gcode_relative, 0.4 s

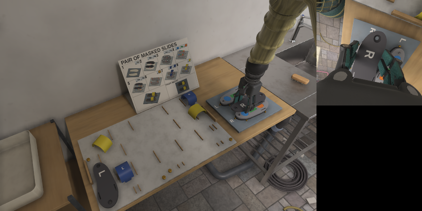R 354 -673 103, 1 2 -100, 80 -60 0, 65. Base. Camera 392 133 853, 33 -62 -71, -91 -41 -7

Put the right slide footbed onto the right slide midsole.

G91 G1 X-22.8 Y-13.6 Z-19.5 A0.0 B0.0 C0.0 S61.1
